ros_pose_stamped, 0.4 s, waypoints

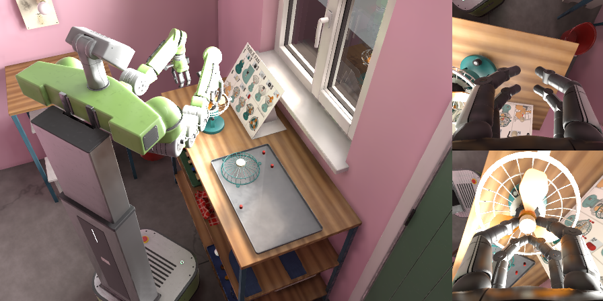R 635 -18 172, 0 0 -100, 100 -3 0, 23, tips 18 -19 146, 18 20 146, -18 5 146, -18 -4 146. L 666 194 171, 0 0 -100, 45 89 0, 23, tips 18 19 146, 18 -20 147, -18 -20 146, -18 19 146. Base. Camera -628 -888 1486, 57 36 -74, 53 -85 0
right_pose: {position: {x: 0.6348, y: -0.0181, z: 0.1721}, orientation: {x: -0.716, y: -0.698, z: 0.000, w: 0.001}}
right_gripper: {position: 0.0228}
right_thumb: {thumb_x: 0.0184, thumb_y: -0.0189, thumb_z: 0.1455}
right_index: {index_x: 0.0184, index_y: 0.0199, index_z: 0.1457}
right_middle: {middle_x: -0.0184, middle_y: 0.0045, middle_z: 0.1459}
right_ring: {ring_x: -0.0184, ring_y: -0.0045, ring_z: 0.1459}
left_pose: {position: {x: 0.6662, y: 0.1944, z: 0.1706}, orientation: {x: 0.232, y: 0.973, z: 0.000, w: 0.001}}
left_gripper: {position: 0.0229}
left_thumb: {thumb_x: 0.0184, thumb_y: 0.0193, thumb_z: 0.1462}
left_index: {index_x: 0.0184, index_y: -0.0196, index_z: 0.1466}
left_middle: {middle_x: -0.0184, middle_y: -0.0198, middle_z: 0.1464}
left_ring: {ring_x: -0.0184, ring_y: 0.0188, ring_z: 0.1464}
base: {forward: 0.0000, left: 0.0000, turn_left: 0.000}

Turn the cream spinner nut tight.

right_pose: {position: {x: 0.6353, y: -0.0186, z: 0.1738}, orientation: {x: -0.716, y: -0.698, z: 0.000, w: 0.001}}
right_gripper: {position: 0.0256}
right_thumb: {thumb_x: 0.0184, thumb_y: -0.0208, thumb_z: 0.1457}
right_index: {index_x: 0.0184, index_y: 0.0210, index_z: 0.1458}
right_middle: {middle_x: -0.0184, middle_y: 0.0057, middle_z: 0.1460}
right_ring: {ring_x: -0.0184, ring_y: -0.0056, ring_z: 0.1460}
left_pose: {position: {x: 0.6663, y: 0.1943, z: 0.1705}, orientation: {x: 0.232, y: 0.973, z: 0.000, w: 0.001}}
left_thumb: {thumb_x: 0.0184, thumb_y: 0.0186, thumb_z: 0.1462}
left_index: {index_x: 0.0184, index_y: -0.0204, index_z: 0.1463}
left_middle: {middle_x: -0.0184, middle_y: -0.0200, middle_z: 0.1467}
